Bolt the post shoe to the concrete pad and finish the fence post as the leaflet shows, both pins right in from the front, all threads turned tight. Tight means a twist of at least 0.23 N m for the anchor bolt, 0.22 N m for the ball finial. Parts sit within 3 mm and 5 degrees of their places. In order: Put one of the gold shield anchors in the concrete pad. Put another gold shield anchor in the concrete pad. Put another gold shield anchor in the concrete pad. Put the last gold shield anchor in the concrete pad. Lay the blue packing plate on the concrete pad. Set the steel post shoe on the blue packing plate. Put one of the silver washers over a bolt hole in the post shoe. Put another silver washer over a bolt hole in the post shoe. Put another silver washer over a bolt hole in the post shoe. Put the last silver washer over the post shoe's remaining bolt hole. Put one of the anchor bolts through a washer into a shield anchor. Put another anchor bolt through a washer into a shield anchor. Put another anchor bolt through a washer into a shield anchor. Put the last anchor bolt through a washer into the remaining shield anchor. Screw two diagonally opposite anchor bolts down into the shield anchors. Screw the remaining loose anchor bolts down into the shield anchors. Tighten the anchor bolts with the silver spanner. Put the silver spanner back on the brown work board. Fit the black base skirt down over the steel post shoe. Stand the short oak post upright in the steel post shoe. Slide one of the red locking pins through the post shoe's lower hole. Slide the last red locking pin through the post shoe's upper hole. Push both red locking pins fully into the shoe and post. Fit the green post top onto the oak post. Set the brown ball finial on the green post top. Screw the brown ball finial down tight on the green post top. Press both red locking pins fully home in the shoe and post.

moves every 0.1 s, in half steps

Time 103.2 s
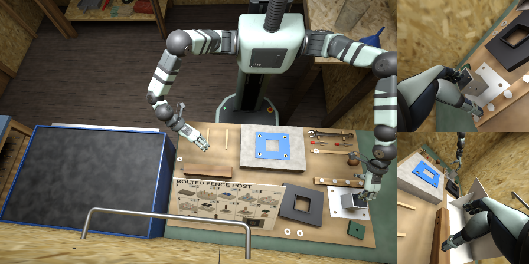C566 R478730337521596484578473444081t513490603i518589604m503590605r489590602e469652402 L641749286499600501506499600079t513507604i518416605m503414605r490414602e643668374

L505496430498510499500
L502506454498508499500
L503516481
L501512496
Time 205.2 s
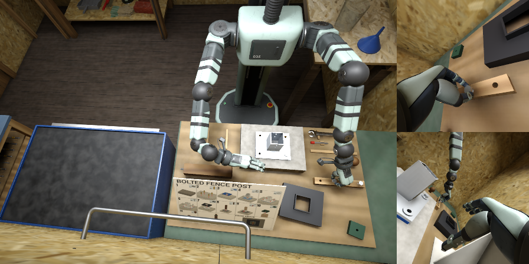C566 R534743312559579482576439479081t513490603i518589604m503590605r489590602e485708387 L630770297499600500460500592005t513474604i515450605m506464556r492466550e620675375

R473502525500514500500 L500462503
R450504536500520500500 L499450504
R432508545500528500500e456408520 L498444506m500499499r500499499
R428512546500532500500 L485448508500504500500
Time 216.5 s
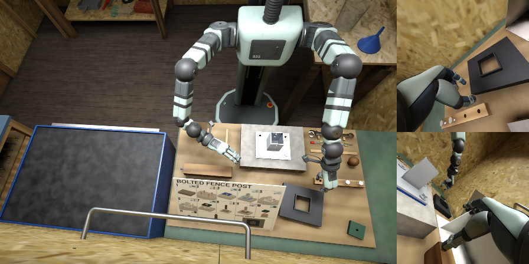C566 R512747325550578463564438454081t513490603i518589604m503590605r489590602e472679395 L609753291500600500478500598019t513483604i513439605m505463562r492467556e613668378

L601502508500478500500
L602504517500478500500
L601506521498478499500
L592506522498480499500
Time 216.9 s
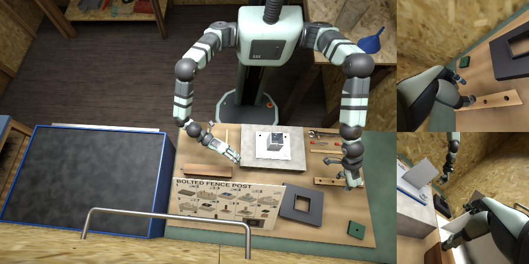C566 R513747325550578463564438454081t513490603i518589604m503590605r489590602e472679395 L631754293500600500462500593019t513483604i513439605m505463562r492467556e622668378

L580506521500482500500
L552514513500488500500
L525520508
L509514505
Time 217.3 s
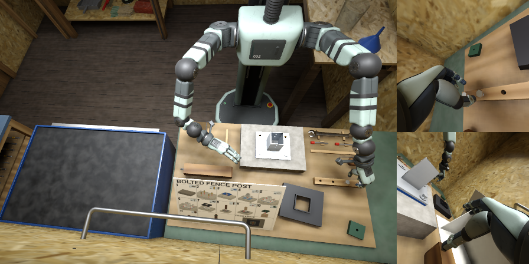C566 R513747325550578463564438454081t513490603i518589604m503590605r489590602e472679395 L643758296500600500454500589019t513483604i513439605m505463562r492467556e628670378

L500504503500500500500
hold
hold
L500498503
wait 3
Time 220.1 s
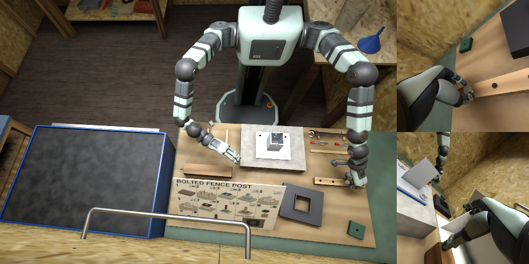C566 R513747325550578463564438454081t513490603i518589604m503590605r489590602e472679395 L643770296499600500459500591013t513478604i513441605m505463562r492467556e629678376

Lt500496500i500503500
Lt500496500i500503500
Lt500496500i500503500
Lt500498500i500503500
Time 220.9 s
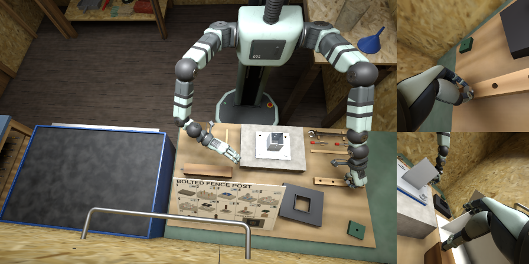C566 R513747325550578463564438454081t513490603i518589604m503590605r489590602e472679395 L643770296499600500459500591006t513474605i513447605m505463562r492467556e629678376

Lt502482494i502512495m500500497
Li502513496r500500497
Li502514495m500500497
Lr500500498
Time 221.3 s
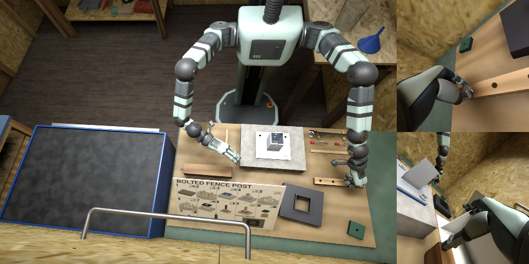C566 R513747325550578463564438454081t513490603i518589604m503590605r489590602e472679395 L643770296499600500459500591004t513471604i514447605m505463558r492467552e629678376

Lm500500497r500500498
Lr500500498
L500494503
L500478503m500500498r500500498
L500458503
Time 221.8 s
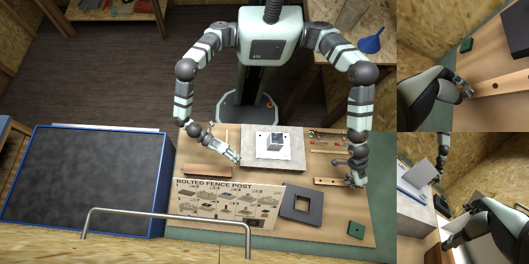C566 R513747325550578463564438454081t513490603i518589604m503590605r489590602e472679395 L643768296499600500459500591003t513471604i513447605m505463556r492467550e629676376

L500446503
L498442506500502500500m500499498r500499498
L483450520500508500500
L467460532497514500500
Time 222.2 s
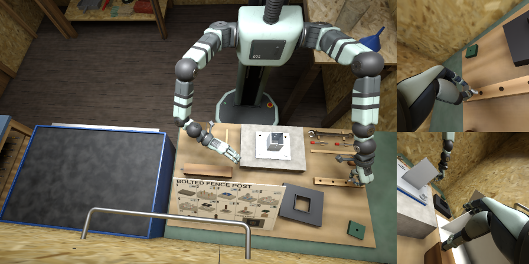C566 R513747325550578463564438454081t513490603i518589604m503590605r489590602e472679395 L642757298499600500462500592004t513471604i513447605m505462553r492466548e629667380

L448470551494522500500e508450531
L434480564493528499500r500499500e510450535
L427484572493532499500e505452534
L425484575494534500500
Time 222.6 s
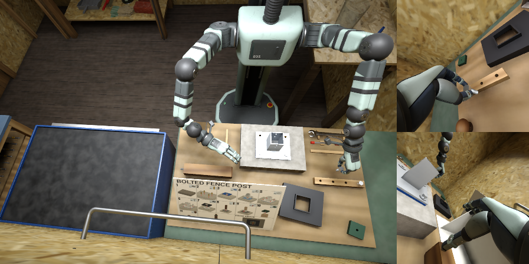C566 R513747325550578463564438454081t513490603i518589604m503590605r489590602e472679395 L631753308499600495478504597004t513471604i513447605m505462553r492465547e631655388

L426484573494534500500
L424484572493534502500
L423486574493534502500
L425486575494534500500
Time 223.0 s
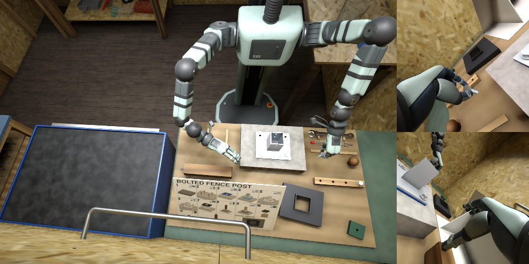C566 R513747325550578463564438454081t513490603i518589604m503590605r489590602e472679395 L612749326497599490507511599004t513471604i513447605m505462553r492465547e632647395

L423484574494534500500
L424484572493532502500
L427486572492532501500
L430486569494532500500
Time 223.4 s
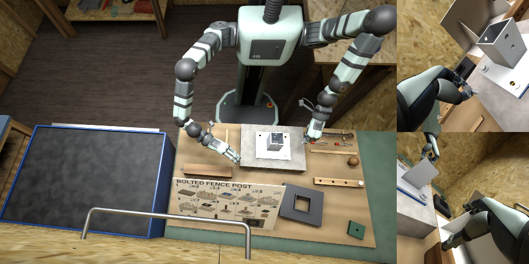C566 R513747325550578463564438454081t513490603i518589604m503590605r489590602e472679395 L595746342493599485532516593004t513471604i513447605m505462553r492465547e630642401

L439490558496528499500
L449496546496522502500
L465510528497514500500
L480524511499506502500
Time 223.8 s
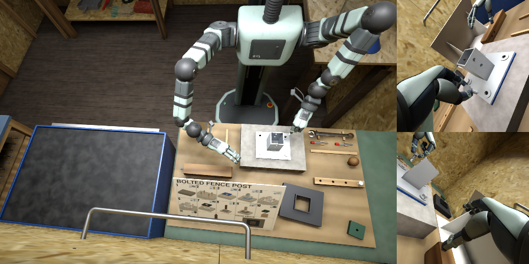C566 R512747325550578463564438454081t513490603i518589604m503590605r489590602e472679395 L584745352491598483547519586004t513471604i513447605m505462553r492465547e628641401

L490530502
L494526498
L497516500
hold
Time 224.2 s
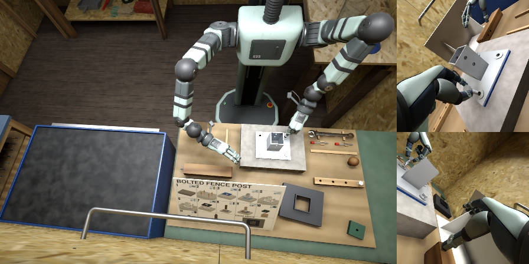C566 R513747325550578463564438454081t513490603i518589604m503590605r489590602e472679395 L582751352490598483547519586004t513471604i513447605m505462553r492465547e627645396

hold
hold
hold
hold
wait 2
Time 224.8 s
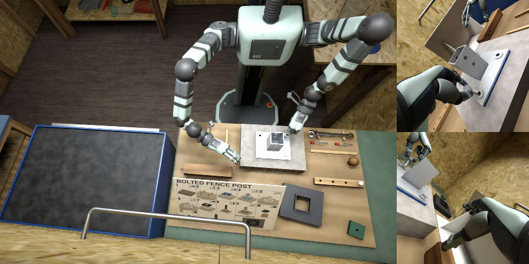C566 R513747325550578463564438454081t513490603i518589604m503590605r489590602e472679395 L582751352490598483547519586004t513471604i513447605m505462553r492465547e627645396

L502502504
L502506504
L503508503t502486495r499499499
L502506501
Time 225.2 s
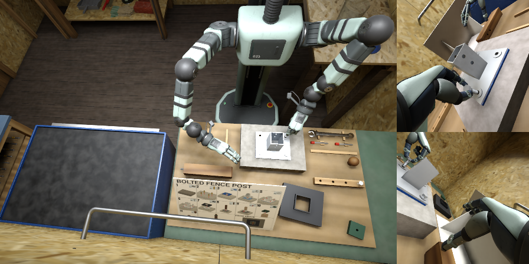C566 R513747325550578463564438454081t513490603i518589604m503590605r489590602e472679395 L582752352490598483547519586004t513471604i513447605m505462553r491464547e627646395

L502504504
hold
L503500505
L503498505501502498500
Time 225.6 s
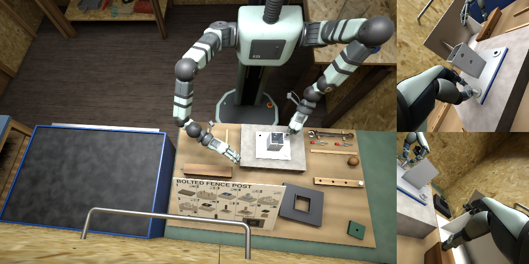C566 R513747325550578463564438454081t513490603i518589604m503590605r489590602e472679395 L583753353490598484547519586004t513471604i513447605m505462553r491464547e627647394

L500498500508502494500
L497498495515500492500
L494498495514498493500
L494500498
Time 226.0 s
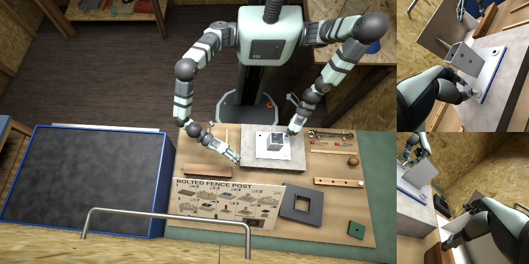C566 R512747325550578463564438454081t513490603i518589604m503590605r489590602e472679395 L582753352495600492548509587004t513471604i513447605m505462553r491464547e622644396

L497502500501500498500
L502504501
hold
L502500501
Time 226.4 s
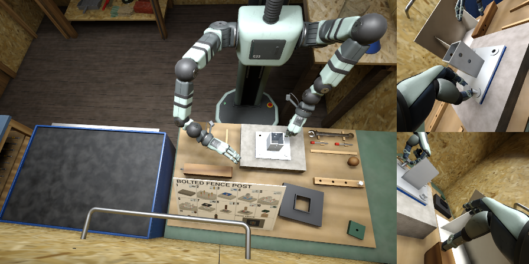C566 R513747325550578463564438454081t513490603i518589604m503590605r489590602e472679395 L582754352496600492548509587004t513471604i513447605m505462553r491464547e621645395

hold
hold
hold
L500502503
L502506504497500500500
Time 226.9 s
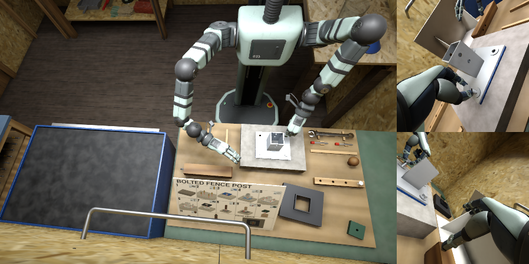C566 R513747325550578463564438454081t513490603i518589604m503590605r489590602e472679395 L582754352496600492548509587004t513471604i513447605m505462553r491464547e621645395

L500506503
L502504501499500502500
L502502504
hold
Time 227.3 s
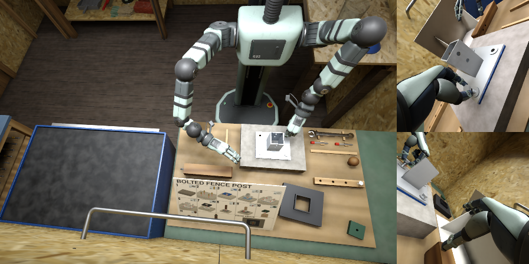C566 R513747325550578463564438454081t513490603i518589604m503590605r489590602e472679395 L582755352495599491548511587004t513471604i513447605m505462553r491464547e622646394

L503500505
hold
L502500501505500497500
L498500499511500494500
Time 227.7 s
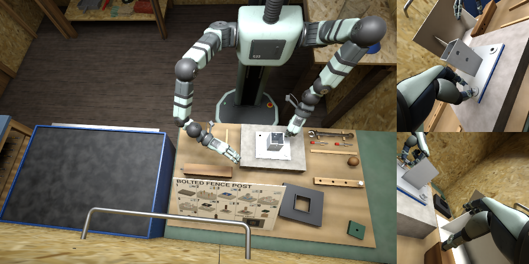C566 R513747325550578463564438454081t513490603i518589604m503590605r489590602e472679395 L582756352497600493548507587004t513471604i513447605m505462553r491464547e621646394

L497500497512500495500
L498500496512500495500
L500500497
L500502500
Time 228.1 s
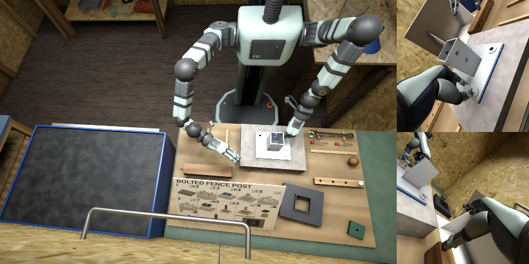C566 R512747325550578463564438454081t513490603i518589604m503590605r489590602e472679395 L581756351500600500548500588004t513471604i513447605m505462553r491464547e618645394

hold
L502500501
hold
hold
hold
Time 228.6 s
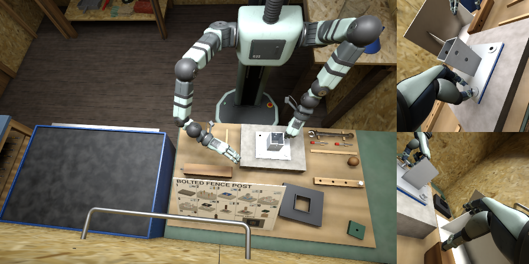C566 R512747325550578463564438454081t513490603i518589604m503590605r489590602e472679395 L581756351500600500548500588004t513471604i513447605m505462553r491464547e618645394

L502506501t501486496
L502514501
L502516501
L500514503t500489497i501511497
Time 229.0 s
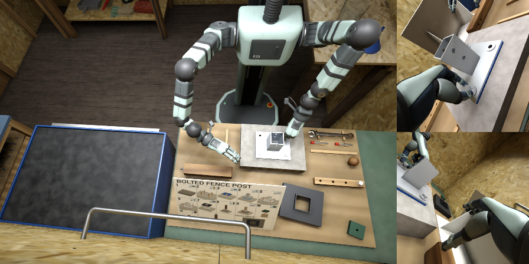C566 R512747325550578463564438454081t513490603i518589604m503590605r489590602e472679395 L581759351500600500548500587004t513471605i513447605m505462553r491464547e617647392

L500508503t500496499i500504499
Lt500500499i500499500
Lt500501500
hold
Lt500501500i500499500
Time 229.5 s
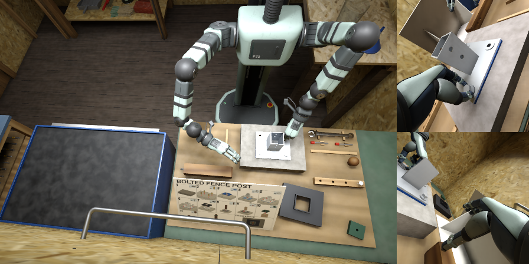C566 R512747325550578463564438454081t513490603i518589604m503590605r489590602e472679395 L581760351500600500548500587007t513473605i513445605m505462553r491464547e617648391

Lt500503500i500497500
Lt500504500i500496500
Lt500505500m500501502r500501502
Lt500504500m500501505r500502505
